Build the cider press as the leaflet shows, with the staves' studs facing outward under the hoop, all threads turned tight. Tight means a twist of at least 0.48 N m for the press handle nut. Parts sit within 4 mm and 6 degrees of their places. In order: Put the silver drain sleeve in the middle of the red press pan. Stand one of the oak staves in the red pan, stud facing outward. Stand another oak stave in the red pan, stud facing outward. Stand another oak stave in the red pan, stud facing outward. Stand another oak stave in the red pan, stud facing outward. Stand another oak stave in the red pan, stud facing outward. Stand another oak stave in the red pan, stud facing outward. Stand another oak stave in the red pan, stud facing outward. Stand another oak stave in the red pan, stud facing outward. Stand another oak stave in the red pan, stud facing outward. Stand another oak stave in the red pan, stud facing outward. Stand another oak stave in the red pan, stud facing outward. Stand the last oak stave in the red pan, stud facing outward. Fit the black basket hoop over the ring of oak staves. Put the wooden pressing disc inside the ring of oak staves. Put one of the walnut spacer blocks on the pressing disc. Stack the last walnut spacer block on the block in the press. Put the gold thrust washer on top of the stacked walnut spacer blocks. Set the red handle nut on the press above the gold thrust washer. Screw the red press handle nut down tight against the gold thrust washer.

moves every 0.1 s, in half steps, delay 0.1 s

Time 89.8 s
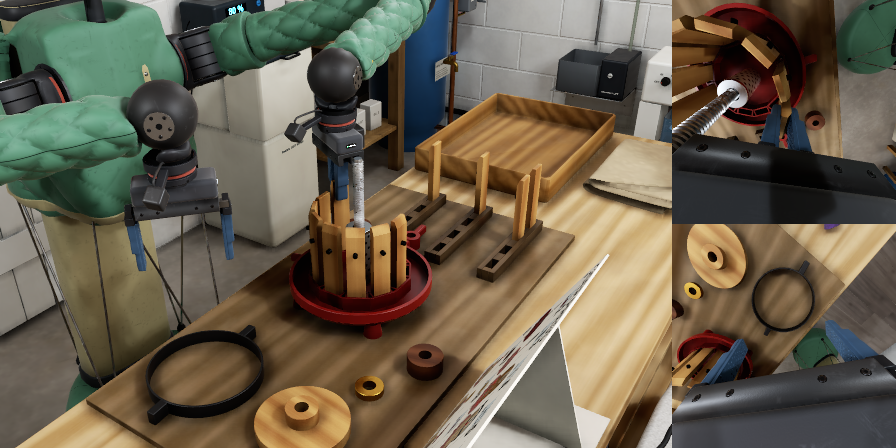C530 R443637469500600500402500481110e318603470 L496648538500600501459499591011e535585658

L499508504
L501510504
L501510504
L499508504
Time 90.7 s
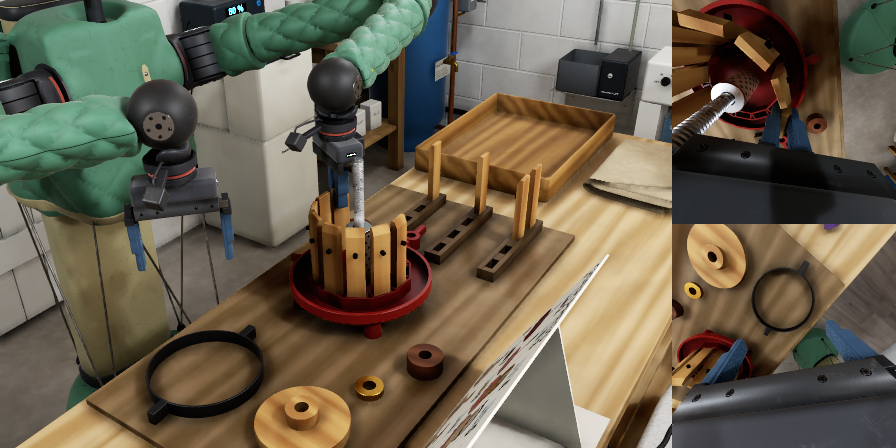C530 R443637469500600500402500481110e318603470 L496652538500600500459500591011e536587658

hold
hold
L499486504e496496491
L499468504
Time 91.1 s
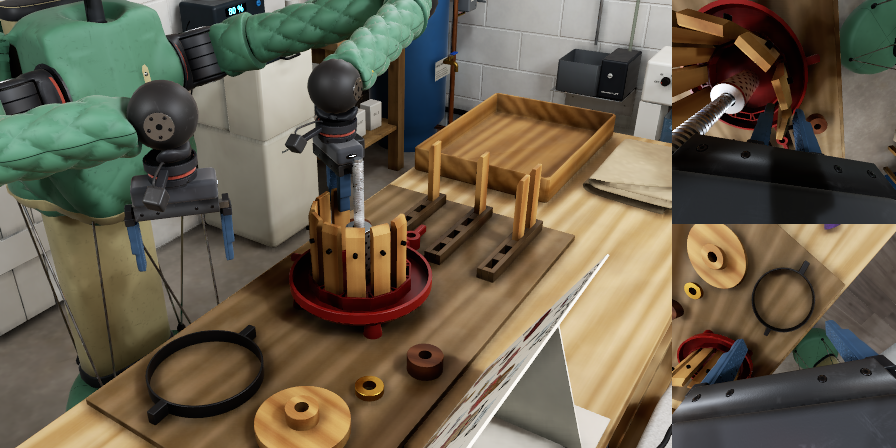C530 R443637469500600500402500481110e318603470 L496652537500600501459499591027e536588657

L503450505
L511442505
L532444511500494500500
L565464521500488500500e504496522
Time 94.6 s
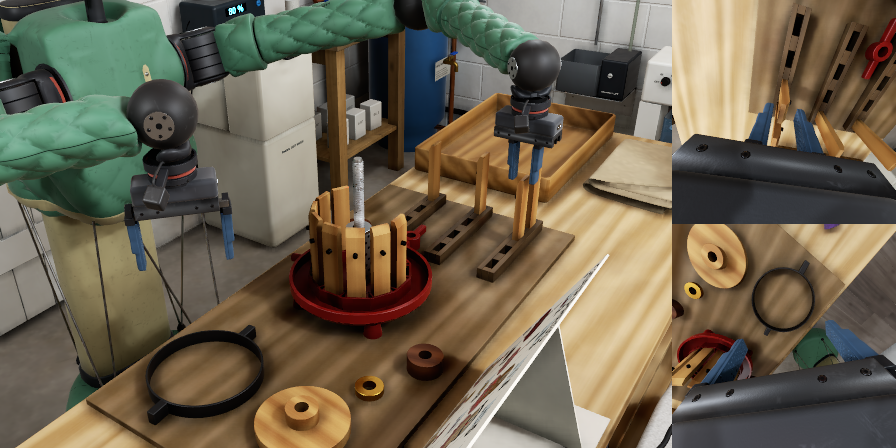C530 R443637469500600500402500481110e318603470 L583656560500600500419500559030e543598681

L499524502500500500470
L498510501
hold
hold
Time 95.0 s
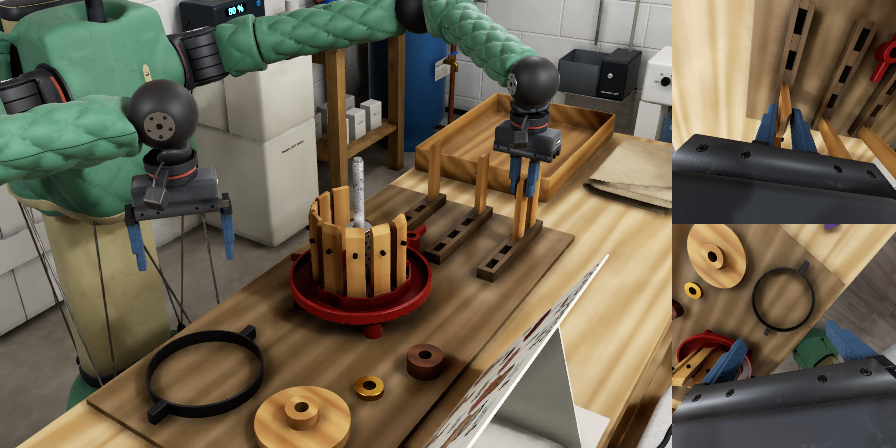C530 R443637469500600500402500481110e318603470 L583661559500600501419500559011e543598681

L499494504
L499478504
L498458501498502499500
L486436498498506499500
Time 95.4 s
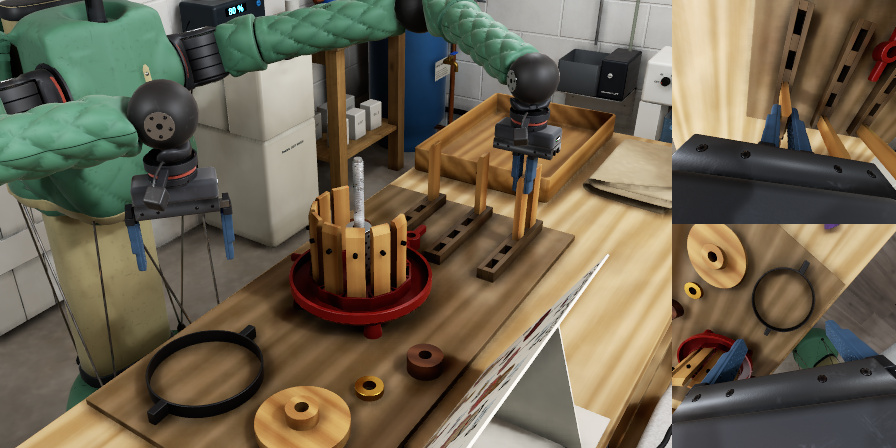C530 R443637469500600500402500481110e318603470 L582657559500600500419500559011e543597681

L470424496500510500500e492474477
L439432487500522500500e493476475
L409452478502536501500e493482473
L387470472502544501500e494490469
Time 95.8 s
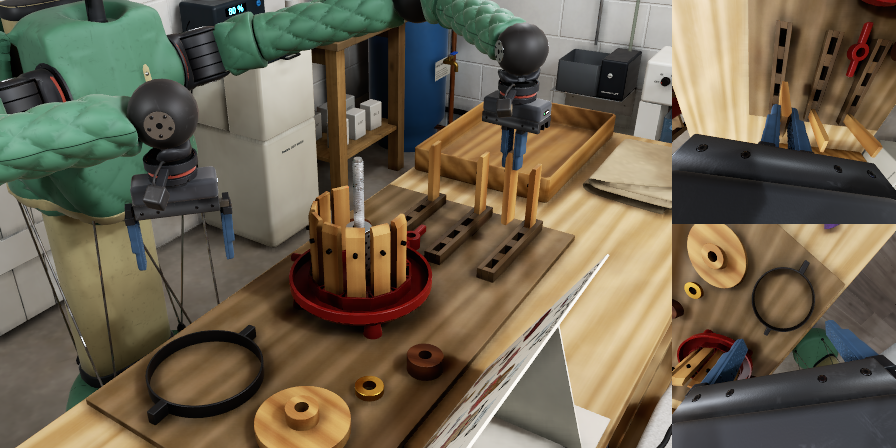C530 R443637469500600500402500481110e317603470 L574645557501600500427501568011e542592681

L378474467499548502500e495492467
L376476468499548502500e494494463
L376476468499548502500e494494457
L376476468499548502500e491492452
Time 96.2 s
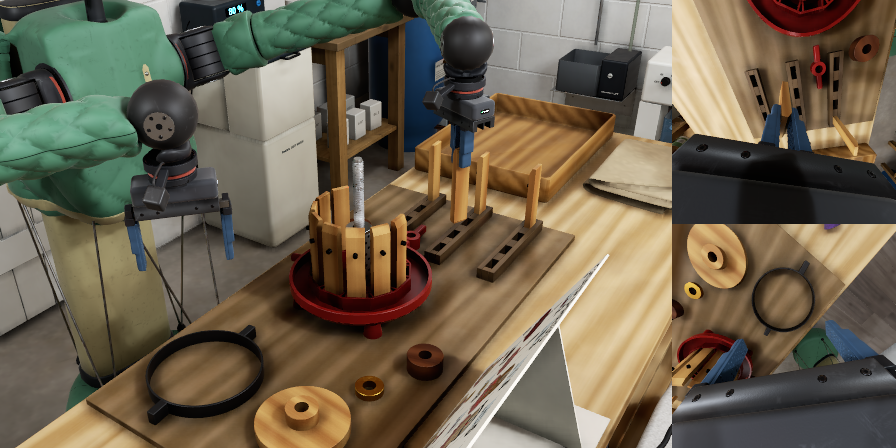C530 R443637469500600500402500481110e318603470 L548640550500600500455500589011e540588678

L376476468501548502500e490492447
L372474469502550501500e488492440
L377478471500548500500e488494440
L399492475499540502500e490500447
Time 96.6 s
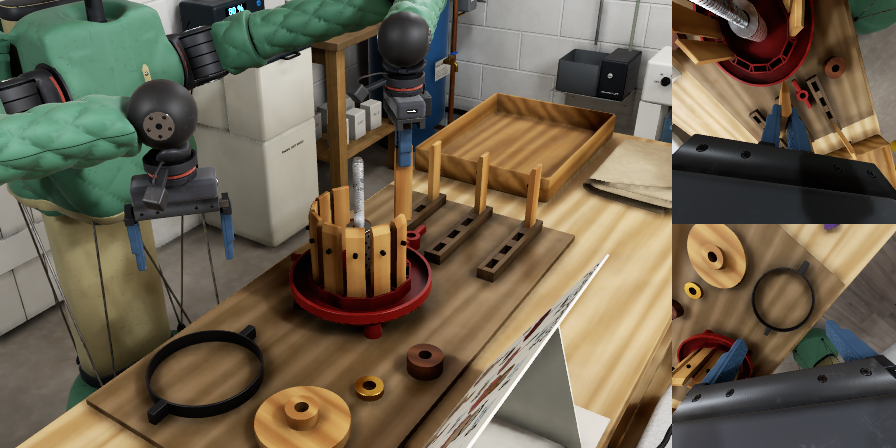C530 R443637469500600500402500481110e318603470 L519635543501600501493499600011e537584668

L418506481499532502500
L449530489499520502500
L474546497500512500500
L493542502
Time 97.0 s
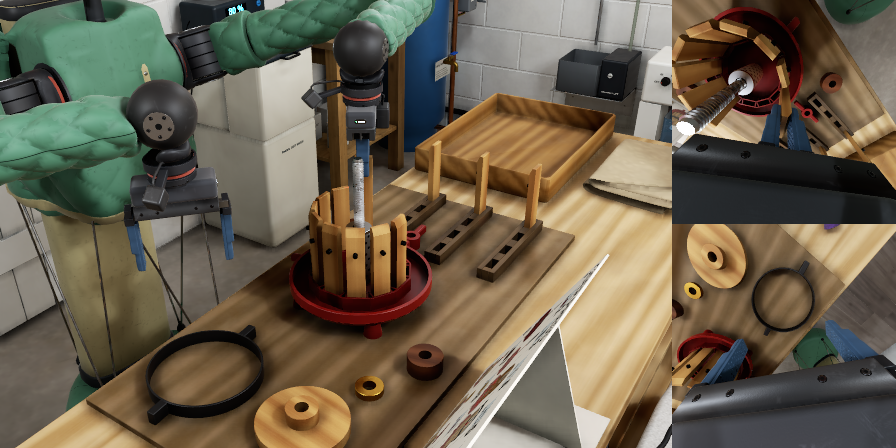C530 R443637469500600500402500481110e318602470 L507641539500600501510499600011e537586662

L497528503e502518486
Le499510487
L499500504
hold
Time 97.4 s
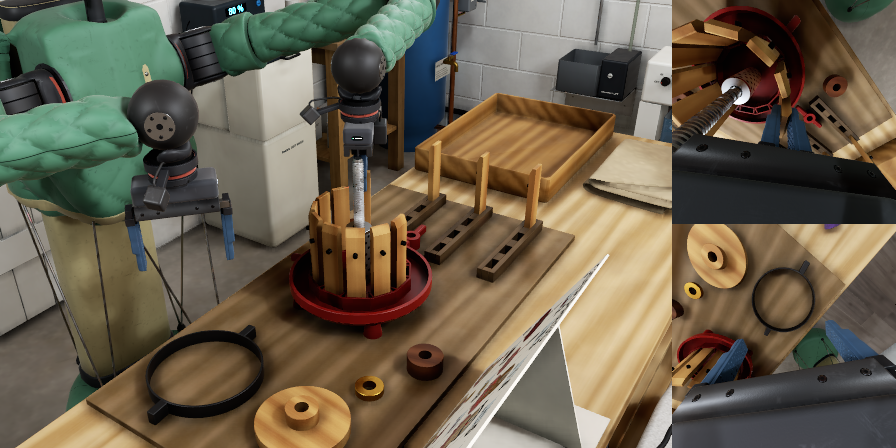C530 R443637469500600500402500481110e318603470 L506644539500600501511499599011e537588662

L501498502
hold
hold
hold
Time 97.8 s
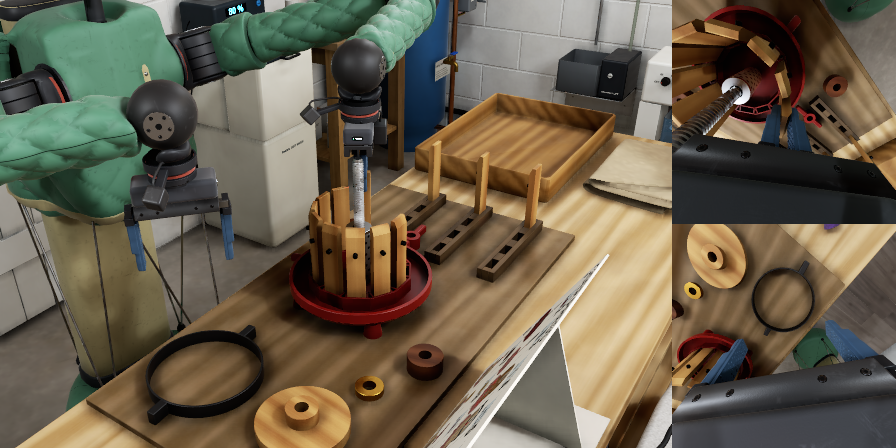C530 R443637469500600500402500481110e318603470 L506645539500600501510499599011e537588662

L501496504
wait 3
L499500504
L499504504
L499508504
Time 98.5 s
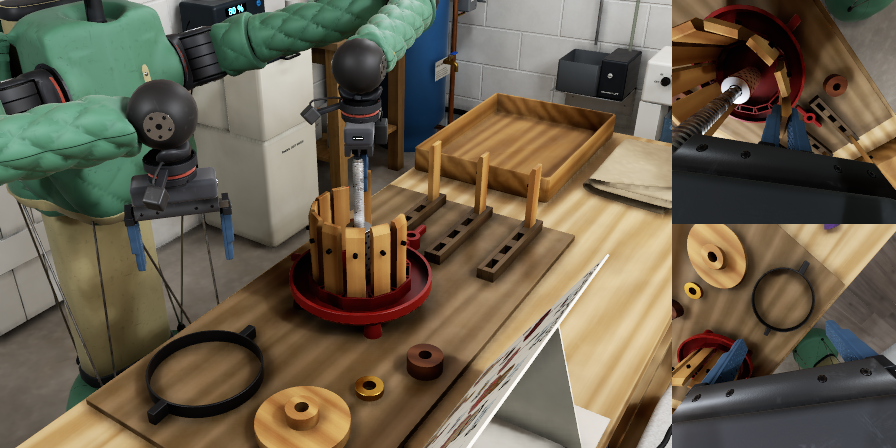C530 R443637469500600500402500481110e318603470 L507645539500600501510499599011e537588662

L501508504
L501508502
L499508502
L499510502
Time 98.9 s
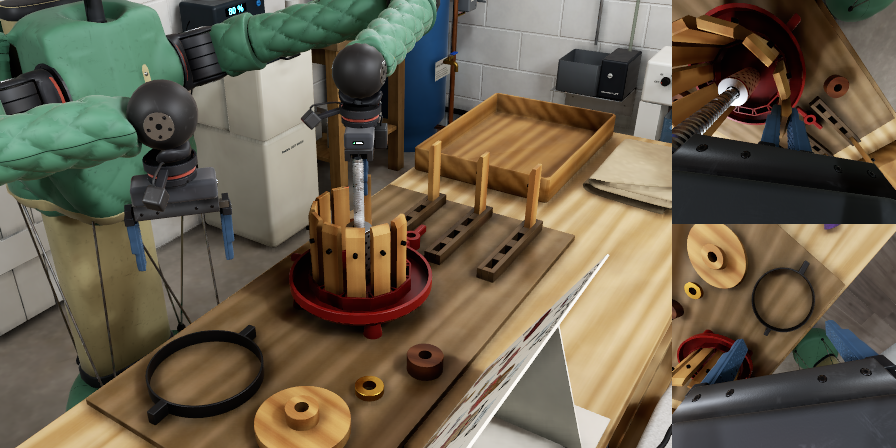C530 R443637469500600500402500481110e318603470 L507647539500600501510499599011e538589662

L499510504
L499508504
L499508504
L499508502
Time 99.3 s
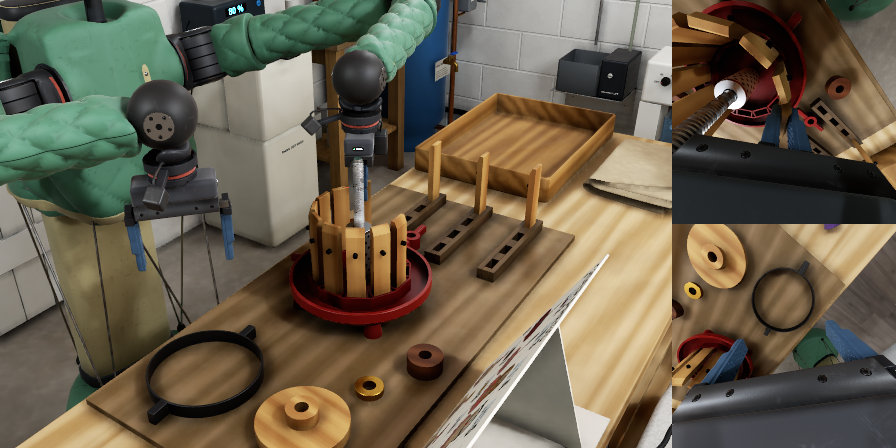C530 R443637469500600500402500481110e318603470 L507650539500600501510499599011e538591662

L499508502e499508487
L499506504e499504489
hold
hold
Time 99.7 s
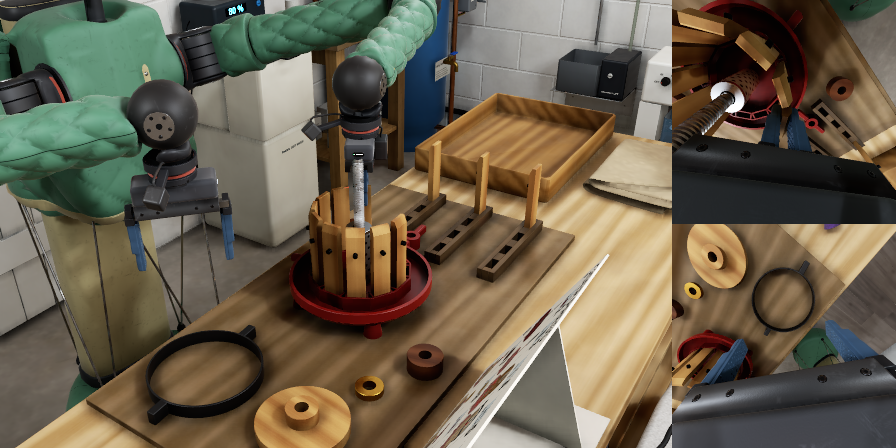C530 R443637469500600500402500481110e318603470 L507652539500600501510499599011e538591662

L501498502500500500500
hold
L499498502500500500516
hold
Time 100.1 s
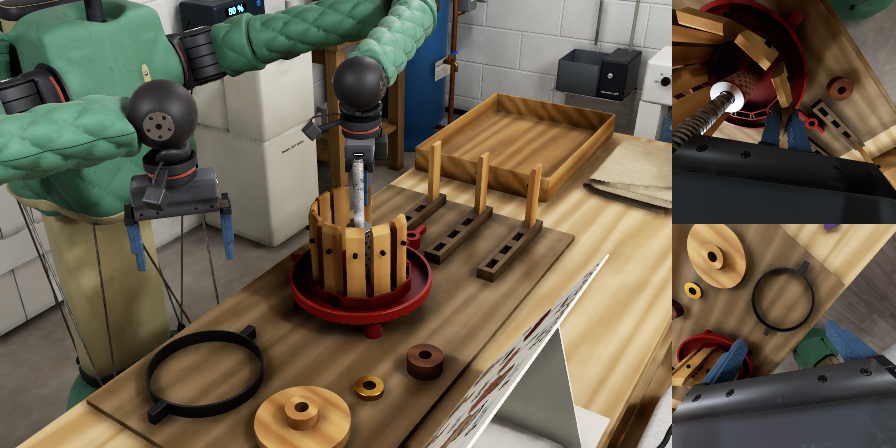C530 R443637469500600500402500481110e318603470 L507652539500600501510499599011e538591662

hold
hold
L501488504
L499470504
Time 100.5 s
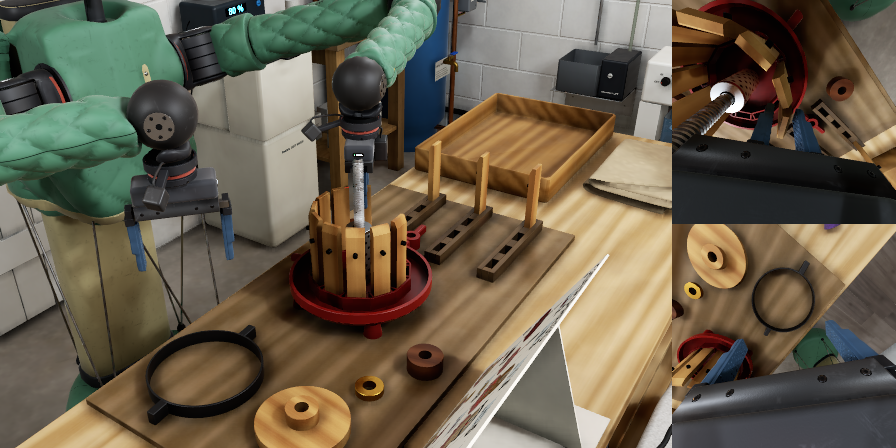C530 R443637469500600500402500481110e318603470 L507652539500600501510499599027e538591662

L503448505498498499500
L506432508498496499500
L521436521500490500500e495478509
L541460537500480500500e502490528
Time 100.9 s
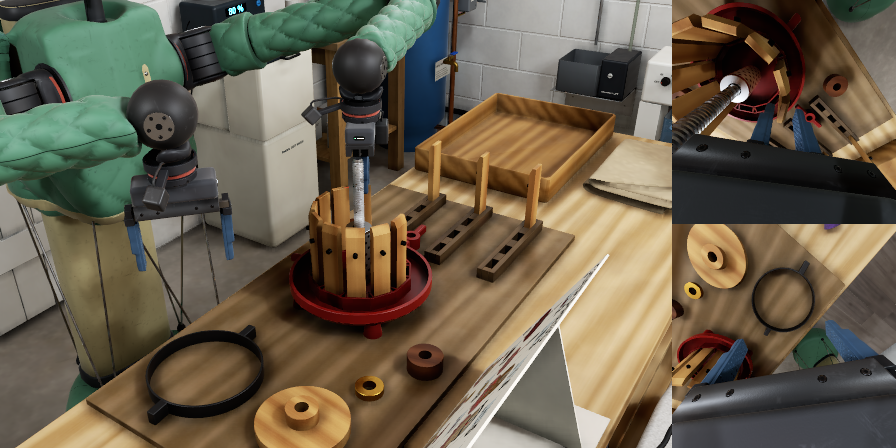C530 R443637469500600500402500481110e318603470 L508641540500600500508500600027e537586665

L565484554500468500503e509504546
L588500571500458500500e515514565
L598506578500454500500e514516573
L601508581500452500500e512520572
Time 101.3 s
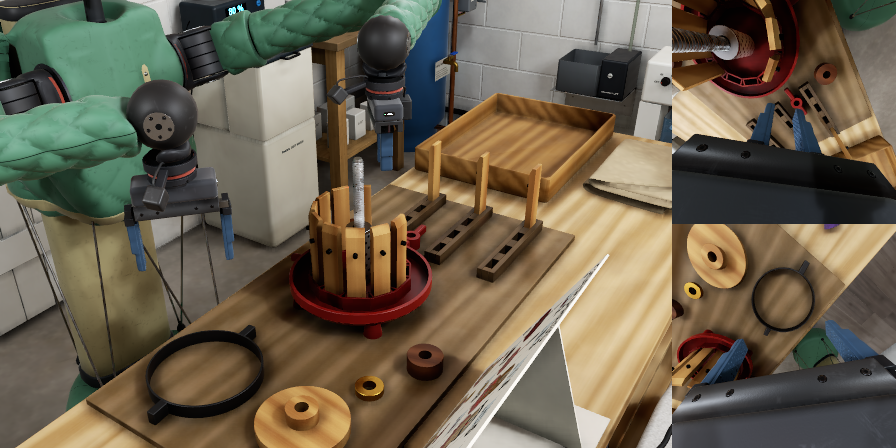C530 R443637469500600500402500481110e318603470 L520638550500600500488500599029e539586675

L598506580500452500500e510520567
L598506580500452500500e508520567
L596506578500454500500e506520560
L598508580500452500500e502518557
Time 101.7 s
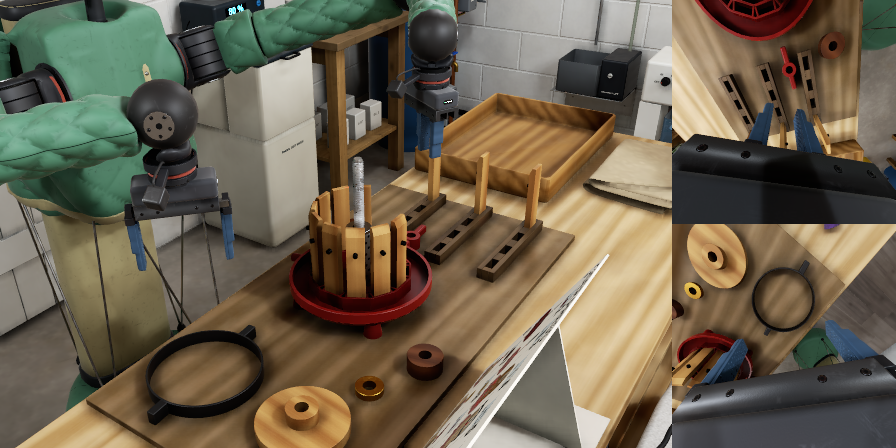C530 R443637469500600500402500481110e318603470 L541640566500600500454500589030e541589693

L594508577501454498500e501522552
L592508577501456498500e501522546
L574516561500464500500e502520530
L548528541500476500500e502516513
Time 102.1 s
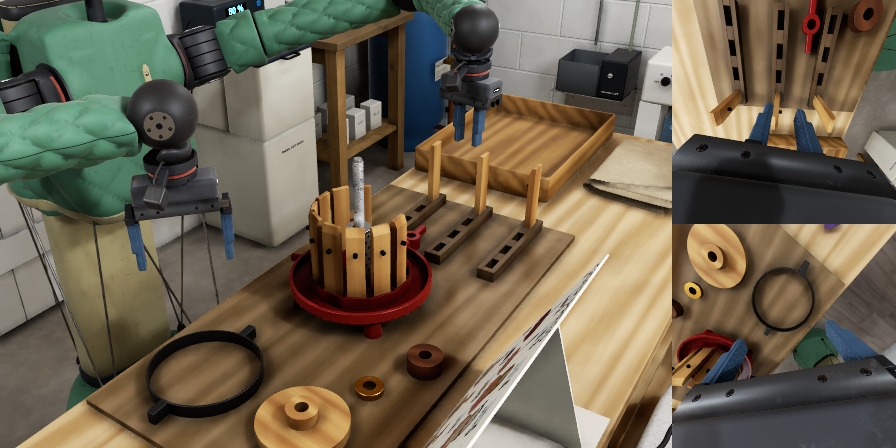C530 R443637469500600500402500481110e318603470 L562643582500600500427500568030e541592708

L527534522501486498500e505518497
L508530509
L501518502
hold
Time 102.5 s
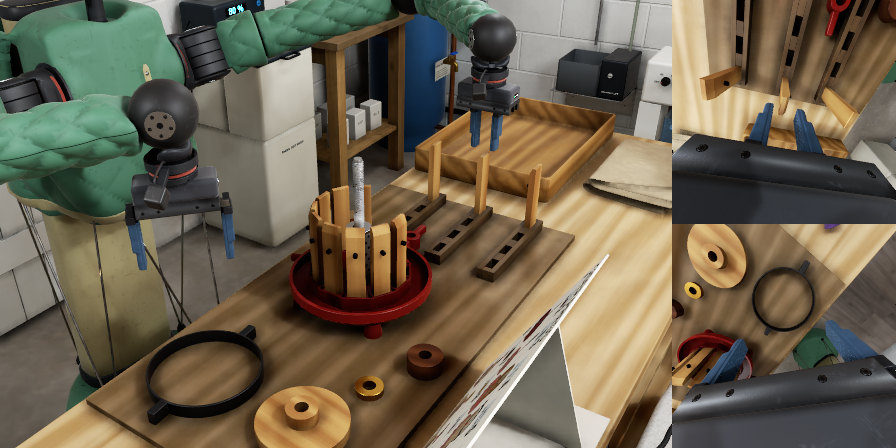C530 R443637469500600500402500481110e318603470 L569650588500600500419500559030e541595712

hold
hold
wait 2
L494498498
hold
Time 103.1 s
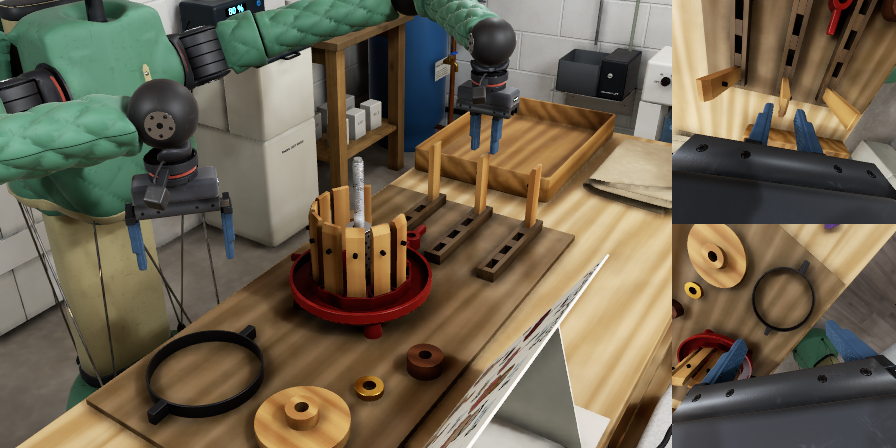C530 R443637469500600500402500481110e318603470 L569650588500600500419500559030e541596712

L496496499
hold
hold
L499508502
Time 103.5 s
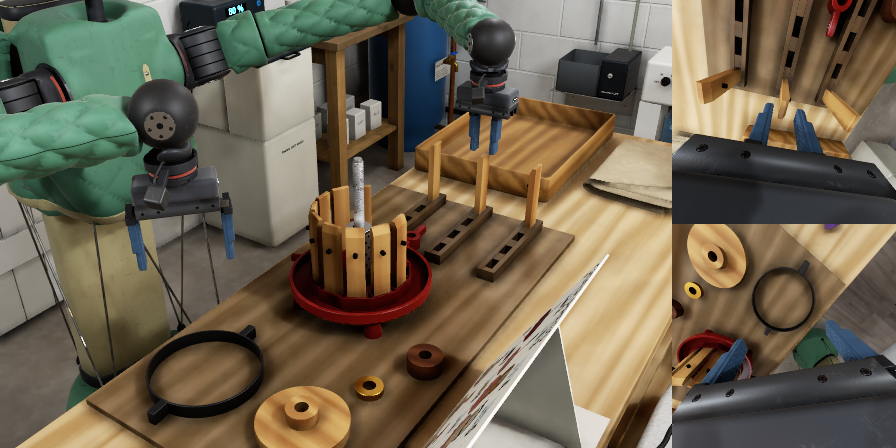C530 R443637469500600500402500481110e318603470 L569650587500600500419500559030e541596712

L499518502
L499530502
L499536502
L498536501
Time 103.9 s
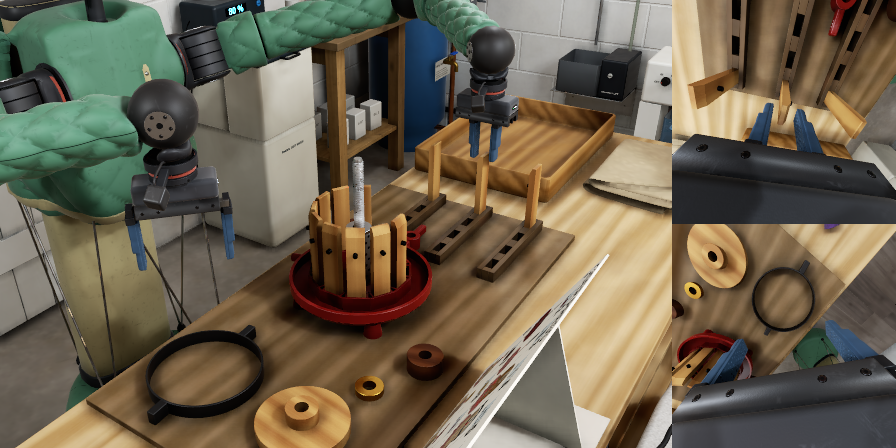C530 R443637469500600500402500481110e318603470 L569657587500600500419500559030e542599712

L498526501500500500470e504510485
L498512501
hold
hold
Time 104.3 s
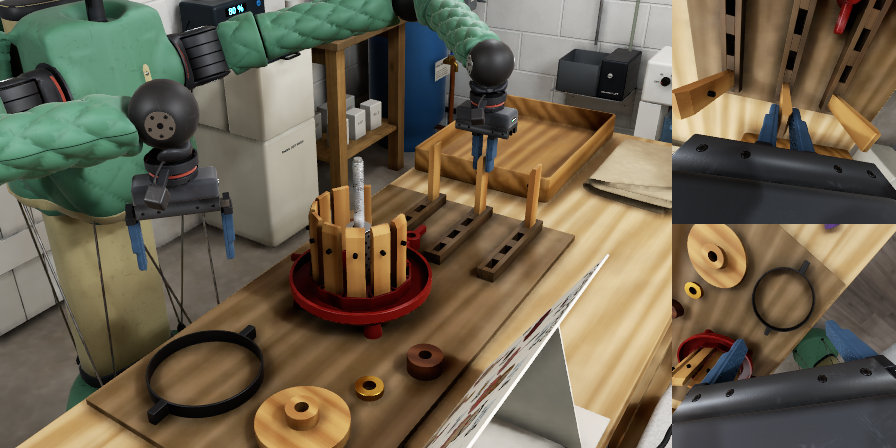C530 R443637469500600500402500481110e318603470 L569660587500600500419500559011e542599712

L498494501
L498478501
L496458499
L493444488500508500500
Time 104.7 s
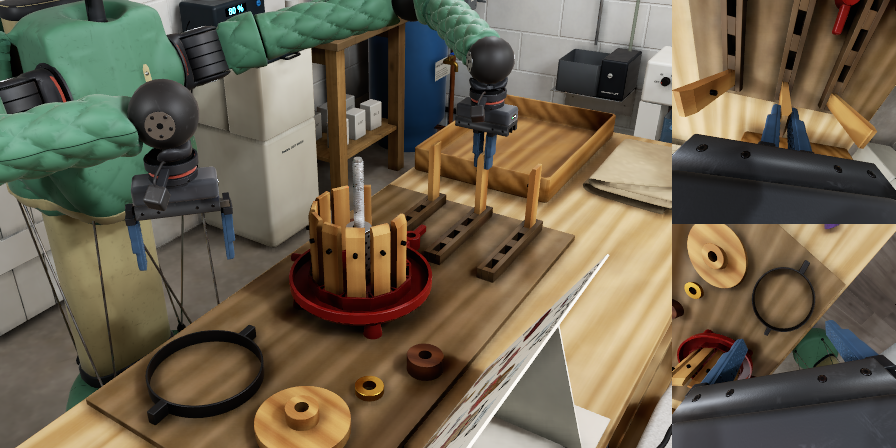C530 R443637469500600500402500481110e318603470 L569657587500600500419500559011e542598712

L487440471498518499500e501476454
L473450442500536500500
L455466416500552500500
L443476402500564500500e505494395
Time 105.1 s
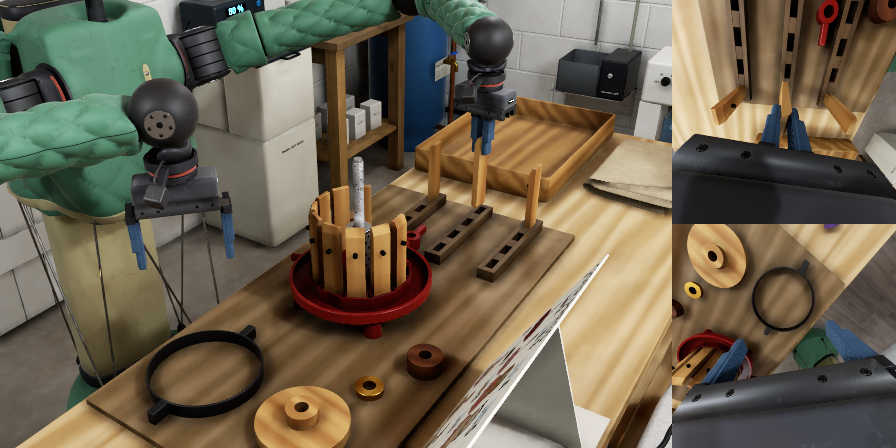C530 R443636470500600500402500481110e318603470 L565648579500600500432500573011e542594706

L437478403500570500500e501492396
L427476408500572500500e496490397
L423476415500568500500e494494405
L416474422498568499500e492494406
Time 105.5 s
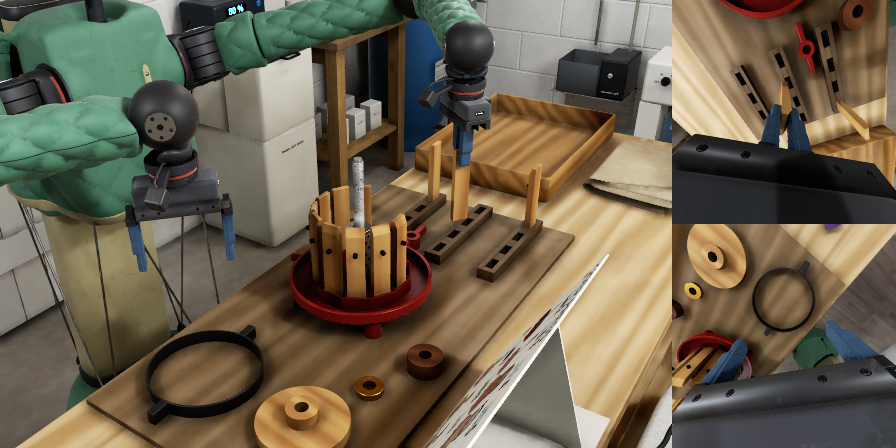C530 R443637469500600500402500481110e318603470 L551644558500600501475499597011e542591687

L411476426498570499500e490498412
L404478435500570500500e488500418
L400480442499570502500e487500421
L406482452499562502500e487502430
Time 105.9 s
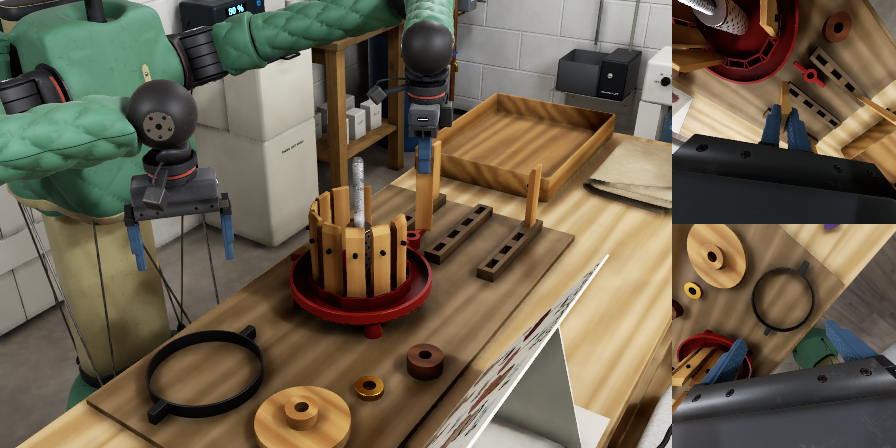C530 R443637469500600500402500481110e318603470 L529639541500600500532500595011e539588668

L417490463500554500500e489506438
L443510479500536500500
L465528490499520502500
L487534501499508502500
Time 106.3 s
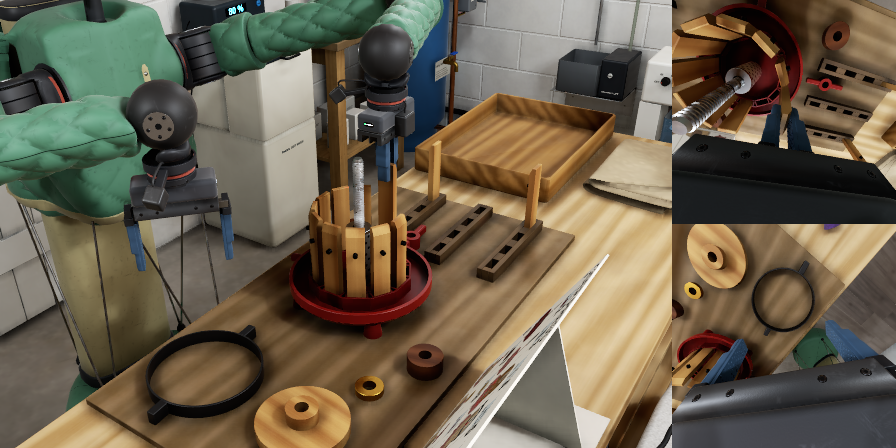C530 R443637469500600500402500481110e318603470 L516641535500600501558499582011e538590660

L497524503
L499512504
hold
hold
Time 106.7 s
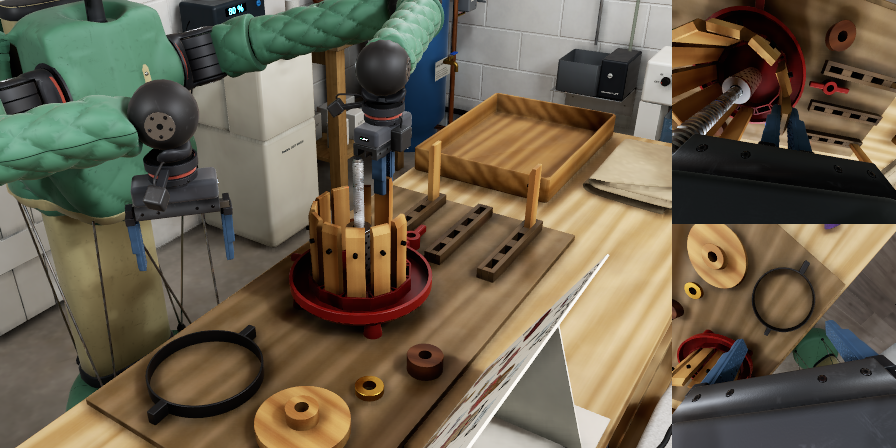C530 R443637469500600500402500481110e318603470 L516645535500600501559500581011e538592660

hold
hold
hold
L503498505
L505498506
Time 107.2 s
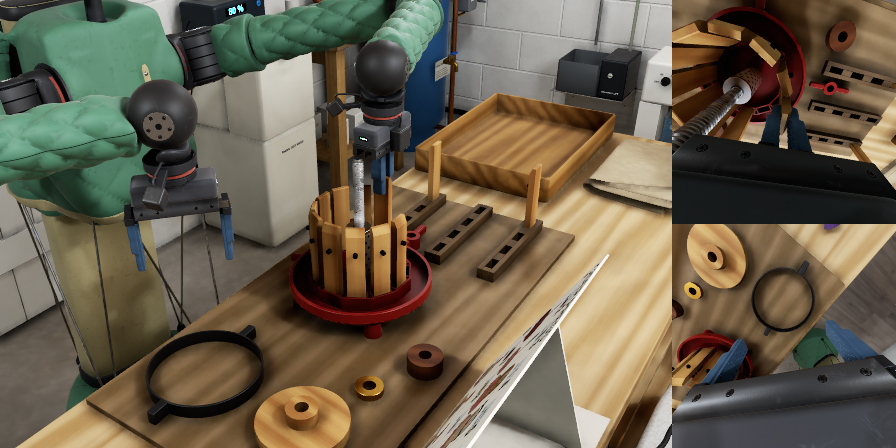C530 R443637469500600500402500481110e318603470 L516644535500600500559500581011e538592660

L503498505
hold
hold
L499498504
L496504505499500498500
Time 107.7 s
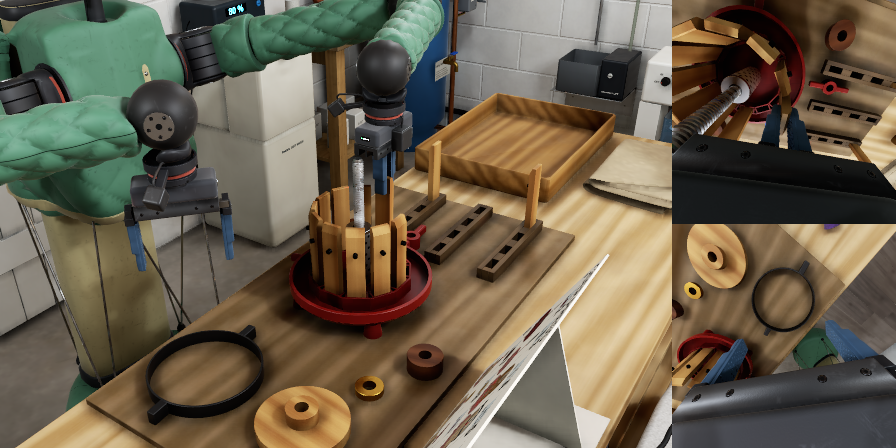C530 R443637469500600500402500481110e318603470 L516645536500600500559500581011e538592661

L496508505
L499508504
L499508502e498506485
L499508502
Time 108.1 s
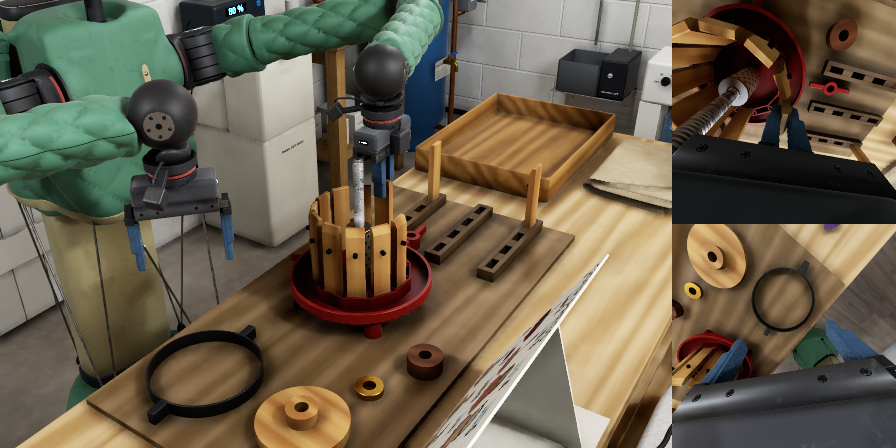C530 R443637469500600500402500481110e318603470 L516647536501600500559499581011e538592661

L499508504
L499508504
L501508504
L499508504
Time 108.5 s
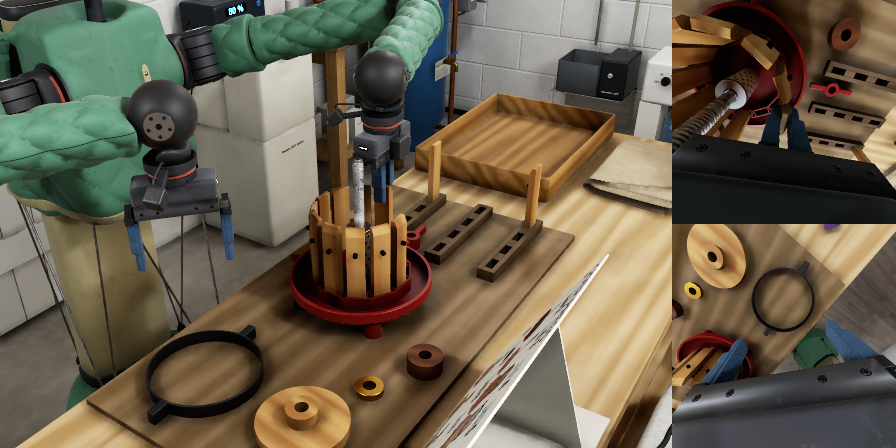C530 R443637469500600500402500481110e318603470 L516649536501600500559499581011e539593661

L499508502
L499508502
L499506504
L499504504
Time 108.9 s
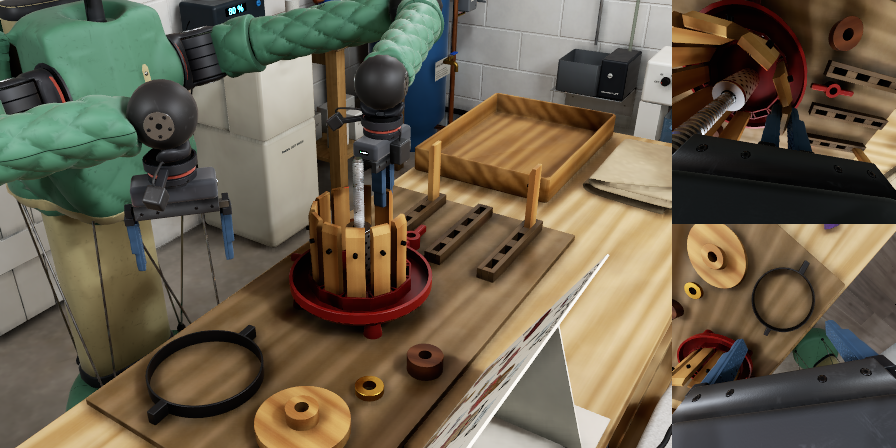C530 R443637469500600500402500481110e318602470 L516651536501600500559499581011e539594661

hold
hold
L499498502500500500500
hold
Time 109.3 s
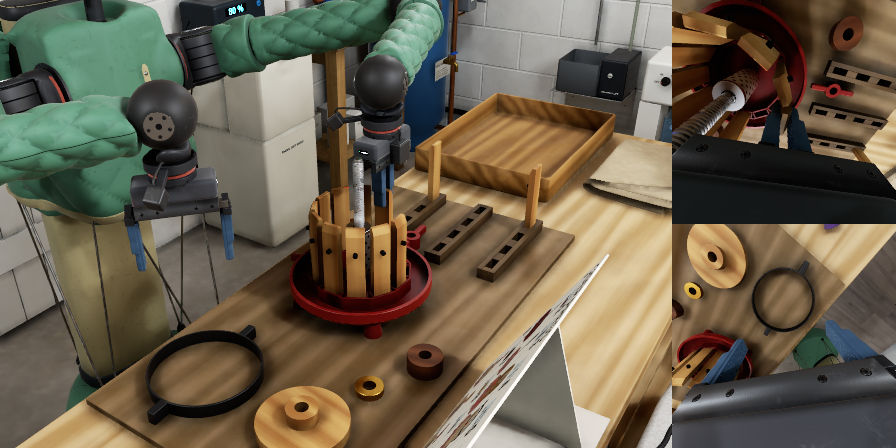C530 R443637469500600500402500481110e318603470 L516651536501600500559499581011e539594661

L499498504
hold
L499496504
hold
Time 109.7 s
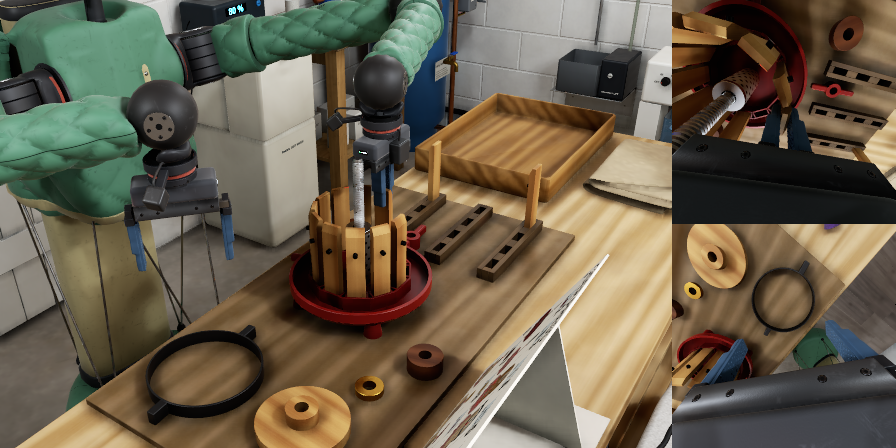C530 R443637469500600500402500481110e318603470 L516651536501600500559499581011e539594661

hold
hold
L499498502500500500516
hold
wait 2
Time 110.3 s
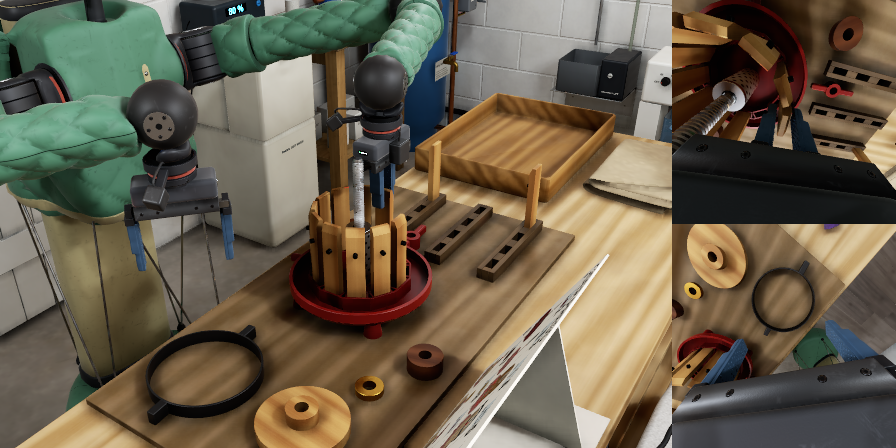C530 R443637469500600500402500481110e318602470 L516651536501600500559499581027e539594660

L501494504
L501480504
L501462504
L505428506500498500500e491476489
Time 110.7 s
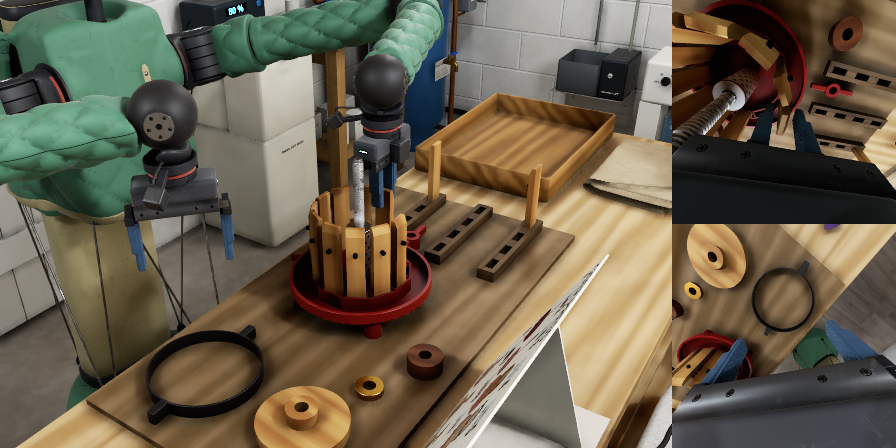C530 R443637469500600500402500481110e318602470 L516649536501600500559499581027e539593661

L512402510500492500500e488464492
L530408519500480500500e491466504
L552440530500468500503
L580472542500454500500
